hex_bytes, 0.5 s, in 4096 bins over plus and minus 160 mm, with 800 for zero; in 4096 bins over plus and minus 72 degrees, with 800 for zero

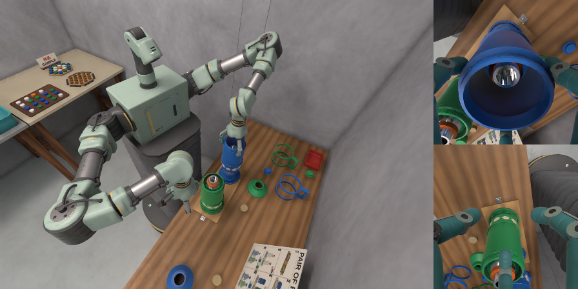R -89 729 313, 0 100 0, -30 0 96, 68, tips 0 -42 147, 36 21 147, -36 21 147. L 116 728 592, 1 100 1, 74 -2 67, 98, tips 0 57 147, 49 -28 147, -49 -28 146. Base. Camera 1025, 3 78 63, 100 -4 0

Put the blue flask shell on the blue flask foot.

8008008008008008008628008008008008008008008008008027F5A348008008006AD800800800800800800800800800800800800
